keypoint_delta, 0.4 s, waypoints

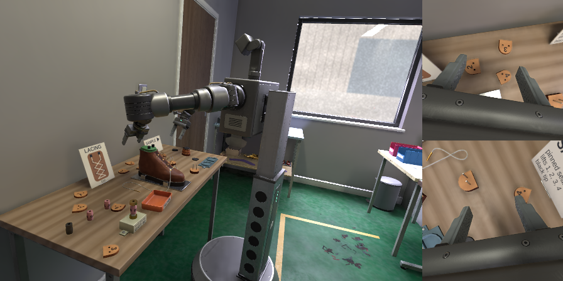R -197 387 1475, -32 87 -37, -81 -5 58, 68. L -400 370 1209, -43 81 39, 67 0 74, 79. Base. Camera 544, 2 26 97, 100 -9 0

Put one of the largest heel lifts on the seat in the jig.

R479568383552512529534521498 L477502447421496466502496422 B500500500
